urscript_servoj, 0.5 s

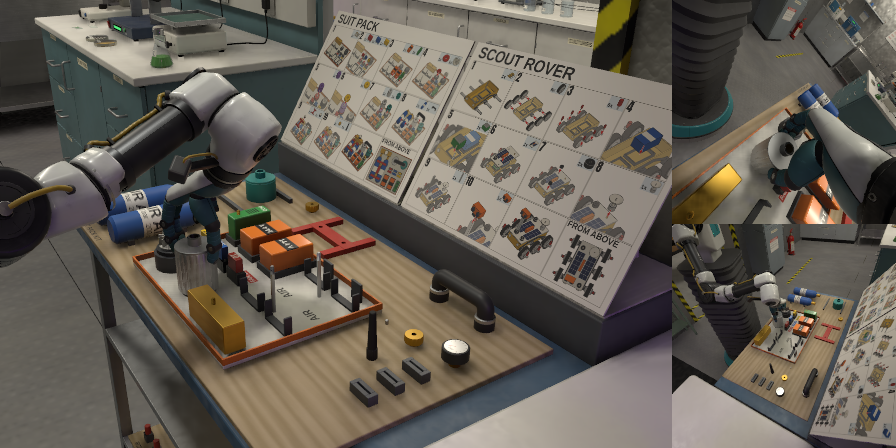R joints 21 33 86 71 -105 -81, 434 -336 68, 1 1 -100, 1 100 1, 52, tips 15 13 124, 24 80 125, 6 79 125, -10 42 56, -22 42 51. Torso joints 445. Base. Camera -200 -1060 535, 73 54 -42, 59 -80 0
servoj([0.3730, 0.5795, 1.5069, 1.2415, -1.8281, -1.4068])
rq_move(117)
set_thumb([0.015, 0.013, 0.124])
set_index([0.024, 0.080, 0.125])
set_middle([0.006, 0.079, 0.125])
set_ring([-0.010, 0.042, 0.056])
set_little([-0.022, 0.042, 0.051])
set_torso([0.445])
set_base([0.000, 0.000, 0.0000])

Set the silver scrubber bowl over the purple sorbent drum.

servoj([0.1485, 0.6875, 1.7488, 1.2006, -1.4317, -0.8792])
rq_move(156)
set_thumb([0.016, 0.037, 0.120])
set_index([0.023, 0.068, 0.124])
set_middle([0.006, 0.067, 0.123])
set_ring([-0.010, 0.043, 0.056])
set_little([-0.021, 0.041, 0.051])
set_base([0.000, 0.000, 0.0001])
